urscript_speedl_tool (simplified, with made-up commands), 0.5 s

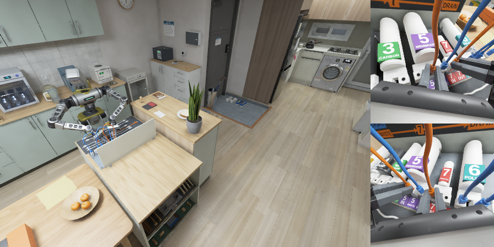R -767 1091 1182, 78 58 -22, -28 1 -96, 13. L -716 1091 1237, 26 59 -77, -95 0 -32, 13. Base. Camera 1151, 0 60 80, 100 0 0

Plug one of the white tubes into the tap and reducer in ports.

right: speedl(in_tool([0.000, -0.001, -0.005, -0.01, 0.01, 0.00]), a=5)
right: rq_move(191)
left: speedl(in_tool([0.000, 0.000, -0.003, 0.00, 0.00, 0.00]), a=5)
left: rq_move(191)
set_base([0.000, 0.000, 0.000])
